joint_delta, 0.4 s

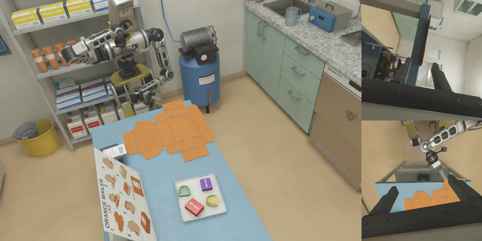R joints 126 33 -83 120 130 -97 91, 266 -85 298, 0 0 -100, 0 100 0, 110. L joints 13 4 -76 92 -76 -99 -1, 391 29 0, 92 39 0, 0 -1 100, 45. Torso joints 400. Base. Camera 1831 -470 1165, -69 30 -66, 49 86 -11

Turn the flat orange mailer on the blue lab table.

L518521525505524528504500
